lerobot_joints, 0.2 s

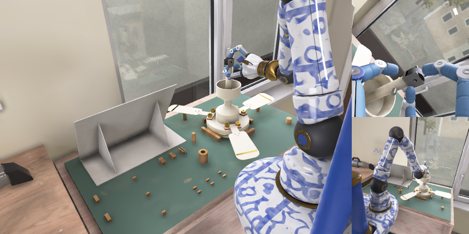R joints 14 20 -31 138 131 75 -92, 534 -188 353, 99 6 -10, 10 -89 44, 44, tips 0 -30 134, 26 15 134, -26 15 134. Torso joints 570. Base. Camera -172 553 733, 71 -47 -52, -59 -81 -8
{"j1.pos": 13.9, "j2.pos": 20.2, "j3.pos": -30.6, "j4.pos": 138.3, "j5.pos": 131.4, "j6.pos": 74.9, "j7.pos": -91.5, "grip.pos": 31, "thumb_x.pos": 0.0, "thumb_y.pos": -30.2, "thumb_z.pos": 133.6, "index_x.pos": 26.2, "index_y.pos": 14.7, "index_z.pos": 133.7, "middle_x.pos": -25.5, "middle_y.pos": 14.9, "middle_z.pos": 133.6, "t1.pos": 570.1, "forward.pos": 0.0, "left.pos": 0.0, "turn_left.pos": 0.0}

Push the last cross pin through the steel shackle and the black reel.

{"j1.pos": 13.9, "j2.pos": 19.4, "j3.pos": -30.3, "j4.pos": 138.5, "j5.pos": 121.8, "j6.pos": 73.9, "j7.pos": -86.4, "grip.pos": 28, "thumb_x.pos": 0.0, "thumb_y.pos": -29.7, "thumb_z.pos": 133.6, "index_x.pos": 23.0, "index_y.pos": 13.3, "index_z.pos": 132.2, "middle_x.pos": -22.9, "middle_y.pos": 13.0, "middle_z.pos": 132.6, "t1.pos": 570.1, "forward.pos": 0.0, "left.pos": -0.1, "turn_left.pos": 0.0}
